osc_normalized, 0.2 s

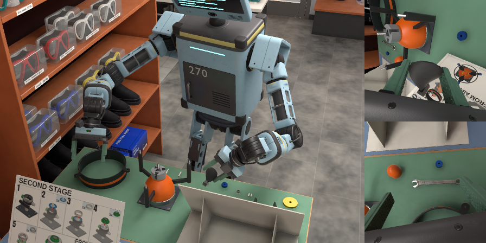R 671 -217 195, 55 22 -81, 38 -93 0, 110. L 498 239 188, 17 -68 -71, -6 72 -69, 50. Base. Camera 1617 802 1259, -71 -44 -56, -52 85 -1

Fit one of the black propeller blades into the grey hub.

[0.000, 0.000, 0.000, 0.000, 0.000, 0.000, -1.00, 0.021, -0.317, -0.012, 0.122, -0.194, -0.388, 0.27, 0.000, 0.000, 0.000]
